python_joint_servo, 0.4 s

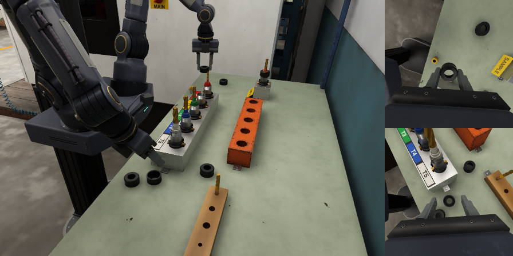R joints 18 14 -15 119 26 43 -118, 375 -287 941, 22 46 -86, 91 -42 1, 61. L joints -19 7 -38 119 -19 51 100, 341 333 978, 0 0 -100, 95 30 0, 41. Torso joints 529. Base. Camera 648 -771 1369, -26 81 -53, 95 32 1
right.servo_j([0.308, 0.250, -0.263, 2.082, 0.451, 0.751, -2.062])
right.gripper.move(0.061)
left.servo_j([-0.326, 0.129, -0.659, 2.069, -0.329, 0.884, 1.752])
left.gripper.move(0.041)
torso.move(0.529)
base.move(0.000, 0.000, 0.000)

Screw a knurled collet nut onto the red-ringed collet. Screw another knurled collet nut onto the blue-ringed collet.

right.servo_j([0.656, 0.307, -0.178, 2.258, 1.092, 0.661, -2.607])
left.servo_j([-0.327, 0.130, -0.659, 2.068, -0.329, 0.885, 1.753])
left.gripper.move(0.031)
